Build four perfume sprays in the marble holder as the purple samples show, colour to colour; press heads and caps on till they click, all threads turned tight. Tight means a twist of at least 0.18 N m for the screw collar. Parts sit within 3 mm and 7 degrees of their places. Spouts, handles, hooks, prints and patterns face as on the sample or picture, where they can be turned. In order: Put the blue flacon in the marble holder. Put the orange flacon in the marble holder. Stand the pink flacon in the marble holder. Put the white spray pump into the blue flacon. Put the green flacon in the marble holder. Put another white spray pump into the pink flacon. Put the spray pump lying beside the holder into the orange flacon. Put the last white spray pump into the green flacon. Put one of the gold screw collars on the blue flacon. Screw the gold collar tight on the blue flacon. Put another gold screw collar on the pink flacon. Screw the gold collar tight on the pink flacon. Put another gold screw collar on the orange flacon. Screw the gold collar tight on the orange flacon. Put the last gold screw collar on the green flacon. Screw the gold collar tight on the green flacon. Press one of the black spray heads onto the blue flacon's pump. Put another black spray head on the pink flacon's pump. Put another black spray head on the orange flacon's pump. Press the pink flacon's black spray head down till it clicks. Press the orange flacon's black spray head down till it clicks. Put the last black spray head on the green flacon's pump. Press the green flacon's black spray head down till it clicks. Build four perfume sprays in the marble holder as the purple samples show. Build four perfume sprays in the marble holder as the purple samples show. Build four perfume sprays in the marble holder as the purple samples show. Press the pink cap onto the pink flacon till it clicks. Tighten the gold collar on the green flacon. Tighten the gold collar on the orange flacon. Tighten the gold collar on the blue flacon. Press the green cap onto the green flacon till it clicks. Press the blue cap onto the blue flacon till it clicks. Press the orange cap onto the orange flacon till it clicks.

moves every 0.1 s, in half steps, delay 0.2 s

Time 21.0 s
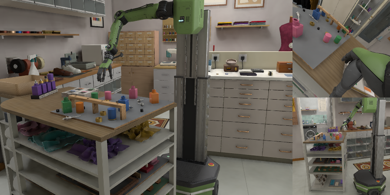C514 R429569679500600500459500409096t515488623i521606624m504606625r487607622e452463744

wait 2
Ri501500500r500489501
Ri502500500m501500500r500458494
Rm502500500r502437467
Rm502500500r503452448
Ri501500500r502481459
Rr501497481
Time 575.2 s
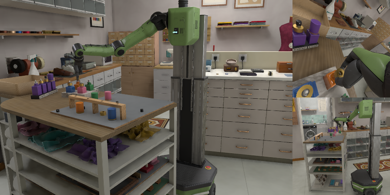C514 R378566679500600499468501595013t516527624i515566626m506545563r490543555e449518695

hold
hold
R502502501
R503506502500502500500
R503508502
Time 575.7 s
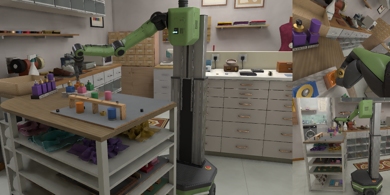C514 R378566679500600500468501595013t515527624i515566626m506545563r490543555e449518695

R502508501500500500500
R502510501
R503510500500498500500
R501508498
hold
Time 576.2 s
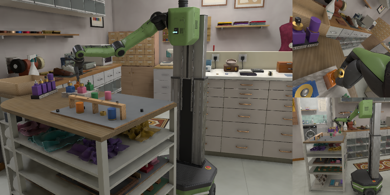C514 R379569680500600500468500595013t515527624i515566626m506545563r490543555e450518696

R500504500
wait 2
Rt501507498i501493498m500500501r500500501
Rt500496500i500504500m500500502r500499502
Rt498495500i502505500m500500503
Rt492498500i507503500m500500503r500499502
Rt487503500i513497500r500500502
Rt485507500i514493500m500500502r500500502
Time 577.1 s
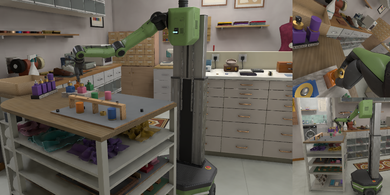C514 R379569680500600500467500595018t514524624i515569626m506545565r490542557e450519695

Rt490508500i509492500
Rt499509500i501491499r500500501
Rt507512499i495488497m500500501r500500501
Rt511513498i493486496
Rt512508500i494490497
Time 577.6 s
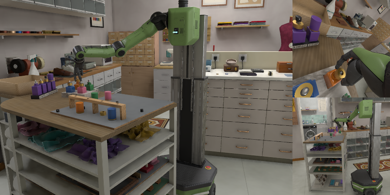C514 R379570680500600500467500595006t498532624i531561626m506545568r490542559e450519695

Rt511507500i493490497m500500501r500500501
Rt511507499i493490496
Rt511508498i493489496
Rt512509496i493489495
Rt512511496i493489495
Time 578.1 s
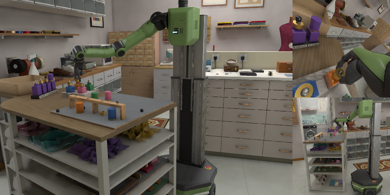C514 R379570680500600500467500595006t503532625i527561626m506545569r490542561e450519696

Rt511512496i494489496
Rt510513496
Rt508514496i498488497
Rt502498500i498503500
Rt501495500i499505500
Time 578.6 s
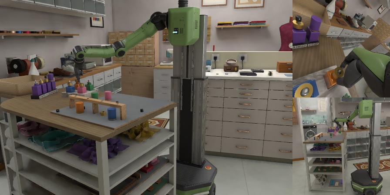C514 R379570680500600500467500595011t513528624i517564626m506545569r490542561e450519696

Rt499494500i500506500
Rt495497500i504503500
Rt489501500i511499500
Rt485506500i515494500
Rt487508500i513492500
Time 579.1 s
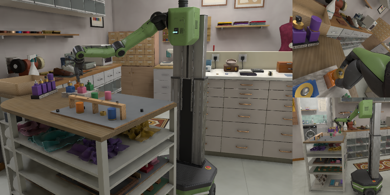C514 R379569680500600500467500595020t513523624i517570626m506545569r490542561e450519695

Rt495509499i504492499
Rt504511499i496489498
Rt510513498i492487496m500500501
Rt512509500i493489497
Ri494490497
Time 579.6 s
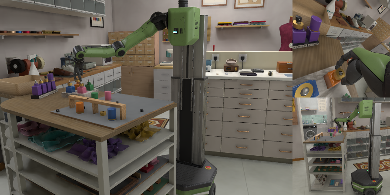C514 R379570680500600500467500595004t499533624i531560625m506545569r490542561e450519695

Rt512508499i494490496
Rt512509498i494490496
Rt512509497i493489496
Rt513510496i493489495
Rt513512496i494488495
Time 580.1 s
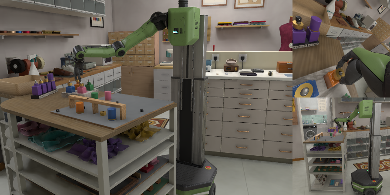C514 R379569680500600500467500595007t503531624i527562626m506545570r490542561e450519696

Rt511513496i495488496
Rt509514496
Rt503500499i496501500
Rt501497500i498503500
Rt500495500i499505500
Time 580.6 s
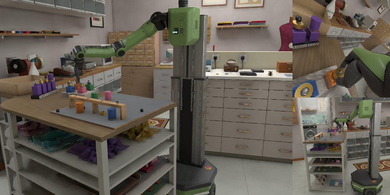C514 R379570680500600500467500595013t514528624i517565626m506545570r490542561e450519696

R500500500t498497500i503504500
Rt492500500i509501500
Rt486504500i513496500
Rt485508500i513492500
Rt492509499i508492499
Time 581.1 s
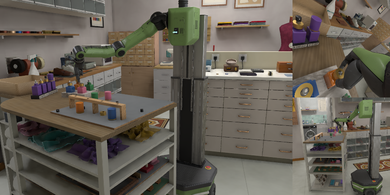C514 R379570680500600500467500595020t511523624i519570626m506545570r490542561e450519695

Rt501510499i500490498
Rt509512499i494488497
Rt510513498i492487496
Rt511508499i493490497
Rt511507499
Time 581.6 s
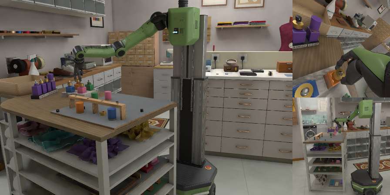C514 R379570680500600500467500595003t500534624i530559625m506545570r490542561e450519695

Rt512508499i494490496
Rt512509498i494489496
Rt512510497i493489496
Rt513511496i493489495
R501500498t512513496i494488496
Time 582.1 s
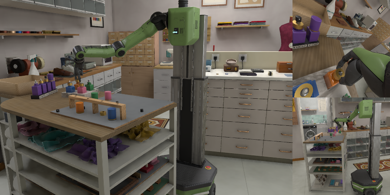C514 R379570680500600500467500595008t504531624i526562626m506545570r490542561e450519696

Rt511514496i496487496
Ri498487496
Rt501498500i498502500
Rt500495500i500505500
Rt498495500i501505500
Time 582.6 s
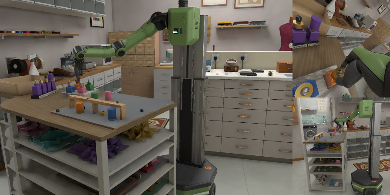C514 R379570680500600500467500595012t515528624i515565626m506545570r490542561e450519695

R500500500t494498500i506502500
Rt488502500i512498500
Rt485507500i515493500
Rt489509499i511492499
Rt497510499i503491499
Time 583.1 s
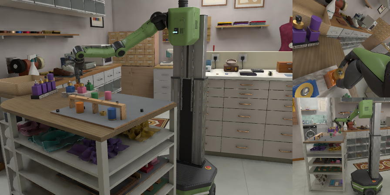C514 R379570680500600500467500595019t508523624i522569626m506545570r490542561e450519695

Rt505511499i495489498
Rt510513499i492486497
Rt511508500i493489497
Rt512508499i494490496
Ri494490496
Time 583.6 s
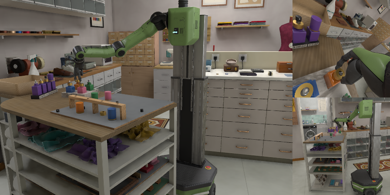C514 R379570680500600500467500595003t500534624i530559626m506545570r490542561e450519695

Rt512508497i493490495
Rt512509497i492489495
Rt513510496i493489495
Rt512512496i494488496
Rt511514496i496488496
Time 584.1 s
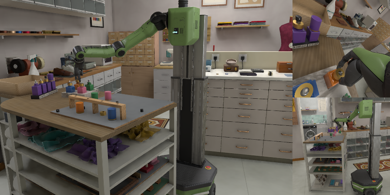C514 R379570680500600500467500595010t505530624i524563626m506545570r490542561e450519695

Ri497487496
Rt502500500i497501500
Rt500497499i499504500
R500500500t499495499i500505500
Rt496497500i504503500
